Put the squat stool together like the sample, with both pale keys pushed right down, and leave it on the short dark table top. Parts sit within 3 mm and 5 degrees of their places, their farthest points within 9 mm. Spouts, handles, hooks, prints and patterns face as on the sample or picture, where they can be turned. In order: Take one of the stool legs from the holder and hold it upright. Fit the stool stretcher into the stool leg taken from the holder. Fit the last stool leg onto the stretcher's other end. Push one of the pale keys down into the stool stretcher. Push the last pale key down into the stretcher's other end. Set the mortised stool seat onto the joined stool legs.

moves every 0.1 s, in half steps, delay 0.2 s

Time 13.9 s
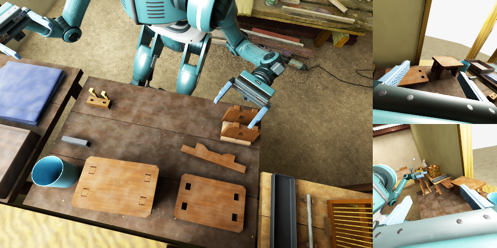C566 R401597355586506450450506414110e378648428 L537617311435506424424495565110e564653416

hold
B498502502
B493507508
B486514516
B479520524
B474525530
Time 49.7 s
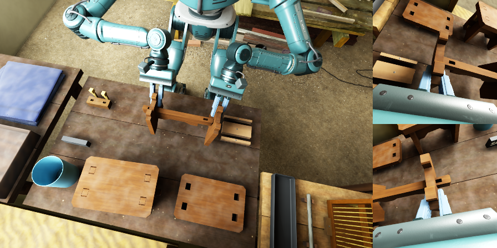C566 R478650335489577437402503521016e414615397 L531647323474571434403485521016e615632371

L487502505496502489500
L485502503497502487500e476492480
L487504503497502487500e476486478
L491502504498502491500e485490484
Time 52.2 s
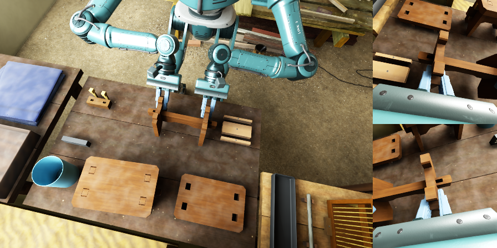C566 R482655334485576437402499522016e420618394 L523653325485572432402500521016e605627362

R502512500 L498512502500500502500
R502508500 L498508502
R502504500 L498504502
hold
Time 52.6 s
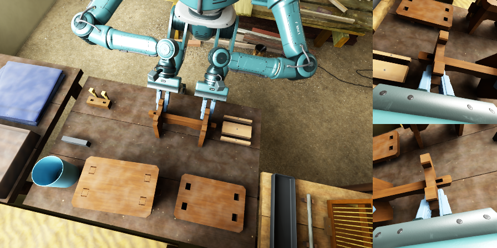C566 R482659334486577437402499521016e420619395 L523656325485572432402500521016e606628363

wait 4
R502502500500500500519
hold
hold
hold
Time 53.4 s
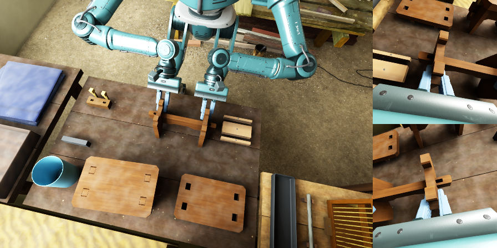C566 R482659334486577438402499521024e420619395 L523656325485572432402499521016e606628363

hold
hold
R500496502
R502488509
R504476519
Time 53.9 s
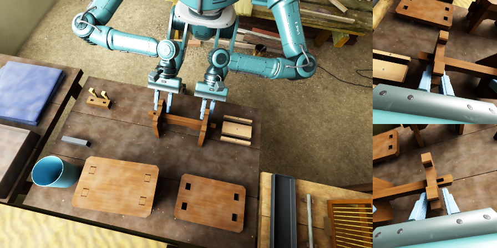C566 R482659334486577437402499521035e420619395 L523656325485572433402499521016e606629363

R505462532
R502456537500496500510
R496458536502492500500
R484470525503486503500
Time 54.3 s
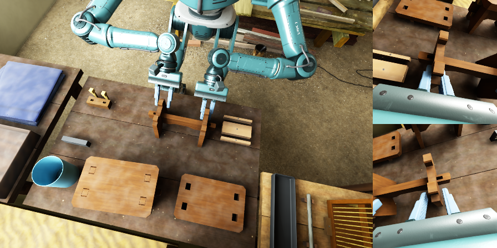C566 R483653339486577437402499521035e419617395 L523656325485572433402499521016e606629363

R469486511505476505500e454470533
R456498502507470504500e442468550
R451502499507468504500e439470560
R449506497507466506500
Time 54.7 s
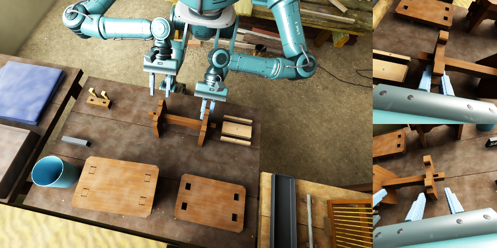C566 R477648343495579439400496504045e409611402 L523656325485572433402499521016e606628363

R448508496507464506500
R447508498509464504500
R449508501509464506500
R450506505507464506500
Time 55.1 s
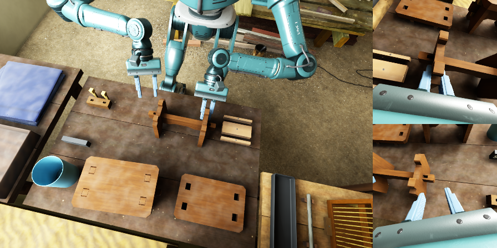C566 R467649343506582443402494481045e399606415 L523656325485572433402499521016e606628363

R449508509509464506500
R450508513509464506500
R449508515509464506500
R449506515507464504500
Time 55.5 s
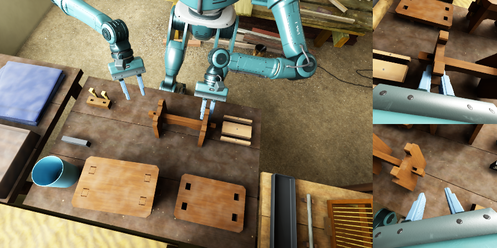C566 R456650344517586451411492455045e393601426 L523656325485572433402499521016e606628363

R449506515507464504500
R449508517509464506500
R449508517509464506500
R449506515507464506500
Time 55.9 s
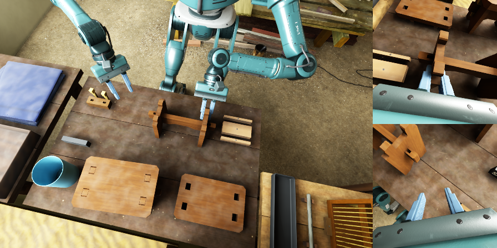C566 R444652348526589462426493433045e391599433 L523656325485572433402499521016e606628363

R447506517507464506500
R447508517509464504500
R447508517509464504500
R451506516507466506500
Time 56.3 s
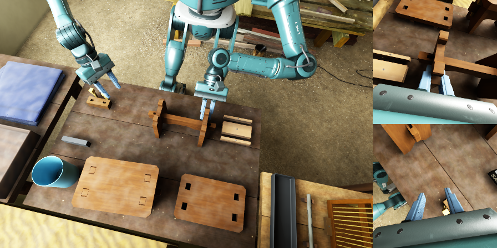C566 R433653351531592475447495416045e391598435 L523656325485572433402499521016e606628363

R454506514505468505500
R462504512505474503500
R474504508503482503500
R485502505502490502500
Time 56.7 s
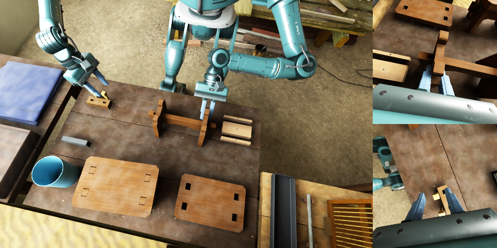C566 R422655355533594488469499405045e391598435 L523656325485572433402499521016e606628363

R494500501502496500500
R500500500
Re500494502
hold
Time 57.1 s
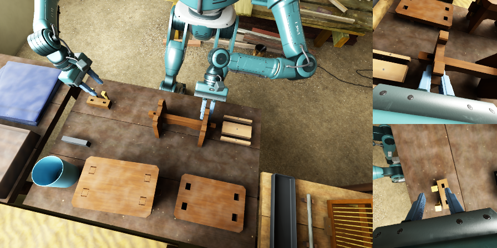C566 R420655355533594492476500403045e391598434 L523656325485572433402499521016e606628363

hold
hold
hold
R500504500500502500488
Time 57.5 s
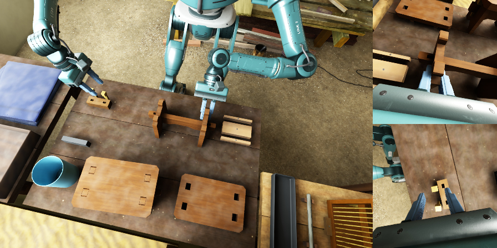C566 R420655356533594492475500403045e391597434 L523656325485572433402499521016e606628363

R502510500
R504520501498502502500
R504526501498502502500
R504526501498502500500
R502524500
